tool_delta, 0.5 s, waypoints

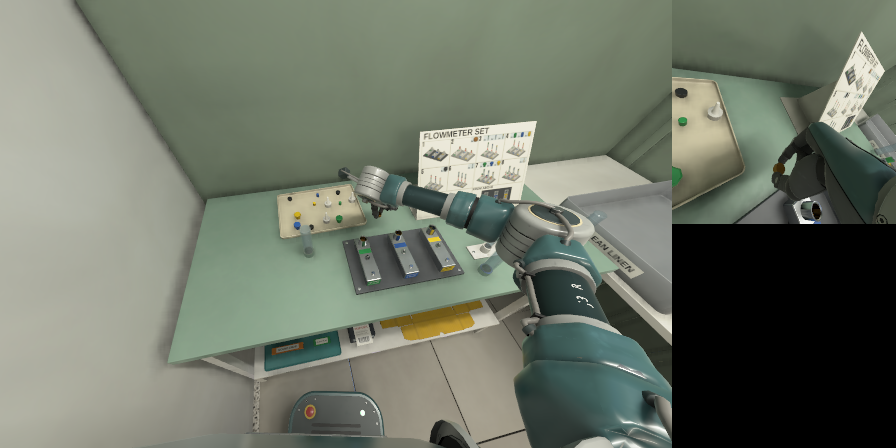R 141 547 505, 0 100 0, 65 0 76, 5, tips 15 32 124, 15 60 126, 7 45 65, -10 41 58, -22 41 52. Base. Camera 1478, 0 77 64, 100 0 0

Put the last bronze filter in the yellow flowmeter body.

R377550467500500433495t501509498i501491497m500500500r500500500l500499500
